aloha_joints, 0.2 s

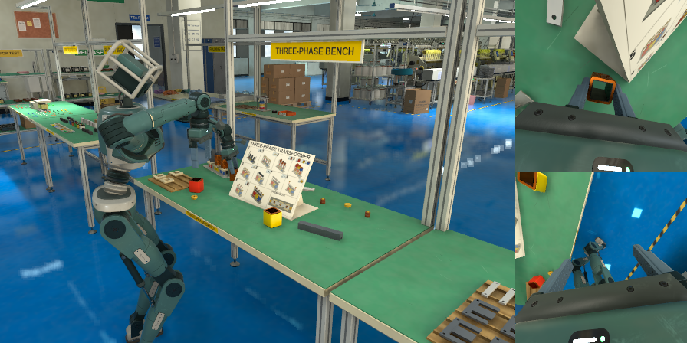R joints 49 115 -26 124 -61 101 -123, 247 -419 1124, 0 1 -100, -57 -82 -1, 110. L joints 92 30 -103 93 -95 64 -156, 520 80 907, 19 -17 -97, -66 -75 0, 41. Torso joints 395. Base. Camera -32 -1750 1506, 33 89 -30, 94 -35 0
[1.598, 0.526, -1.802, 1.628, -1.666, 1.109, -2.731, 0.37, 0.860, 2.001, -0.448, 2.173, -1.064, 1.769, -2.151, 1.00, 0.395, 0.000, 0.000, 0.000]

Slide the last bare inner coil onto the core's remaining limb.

[1.702, 0.537, -1.769, 1.647, -1.568, 1.189, -2.747, 0.32, 0.861, 2.001, -0.449, 2.173, -1.065, 1.769, -2.151, 1.00, 0.395, 0.000, 0.000, 0.000]
